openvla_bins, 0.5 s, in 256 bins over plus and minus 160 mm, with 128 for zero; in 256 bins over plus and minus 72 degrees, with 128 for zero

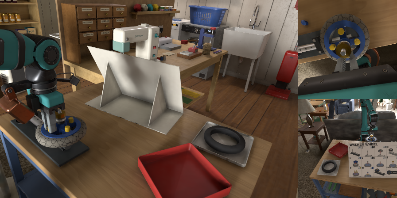R -293 82 628, -7 89 45, 78 33 -53, 13. Camera 488, 7 -89 -45

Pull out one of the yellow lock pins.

128 120 124 128 128 128 0
